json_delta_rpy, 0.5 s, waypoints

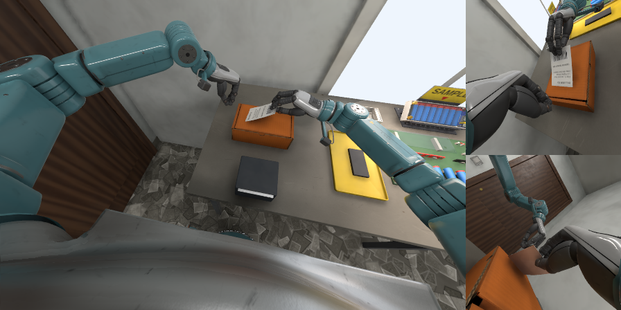R 572 -43 934, 22 80 -56, 1 57 82, 0, tips 15 41 124, 21 53 125, 4 51 124. L 570 116 935, 0 0 -100, -71 70 0, 0, tips 15 -41 124, 21 -51 126, 4 -50 125. Base. Camera 150 14 1304, 50 10 -86, 20 -98 0

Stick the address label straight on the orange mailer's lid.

{"right": {"position": {"x": -0.2, "y": -17.0, "z": -29.6}, "rotation": {"roll": 1.8, "pitch": -0.1, "yaw": 0.0}, "thumb": {"thumb_x": -0.9, "thumb_y": 5.1, "thumb_z": -1.0}, "index": {"index_x": 0.2, "index_y": -3.0, "index_z": -0.9}, "middle": {"middle_x": 0.1, "middle_y": -3.0, "middle_z": -1.0}}, "left": {"position": {"x": 0.0, "y": 0.1, "z": -0.1}, "thumb": {"thumb_x": 0.3, "thumb_y": -3.2, "thumb_z": -0.9}, "index": {"index_x": -0.8, "index_y": 3.3, "index_z": -1.2}, "middle": {"middle_x": 0.1, "middle_y": 1.2, "middle_z": 0.4}}, "base": {"forward": -0.1, "left": 0.1, "turn_left": 0.0}}
